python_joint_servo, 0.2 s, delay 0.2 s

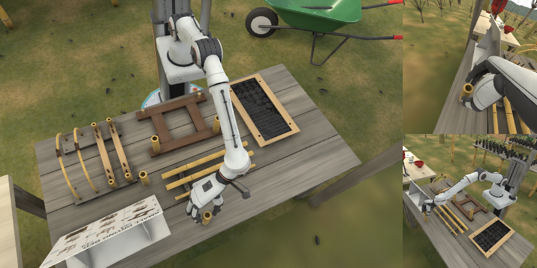R joints 0 61 57 -65 63 107, 878 -128 114, 34 0 -94, 0 -100 0, 46, tips 21 33 176, 34 100 178, 9 100 178, -14 57 94, -30 55 85. Torso joints 504. Base. Camera 1066 -278 1189, -45 20 -87, 30 95 6
arm.servo_j([-0.006, 1.065, 0.993, -1.137, 1.103, 1.861])
arm.gripper.move(0.046)
arm.move_thumb(0.021, 0.033, 0.176)
arm.move_index(0.034, 0.100, 0.178)
arm.move_middle(0.009, 0.100, 0.178)
arm.move_ring(-0.014, 0.057, 0.094)
arm.move_little(-0.030, 0.055, 0.085)
torso.move(0.504)
base.move(0.000, 0.000, 0.000)

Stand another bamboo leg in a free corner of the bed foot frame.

arm.servo_j([-0.007, 1.095, 0.990, -1.146, 1.080, 1.895])
arm.gripper.move(0.038)
arm.move_thumb(0.021, 0.036, 0.176)
arm.move_index(0.034, 0.094, 0.178)
arm.move_middle(0.009, 0.095, 0.178)
arm.move_little(-0.029, 0.055, 0.085)
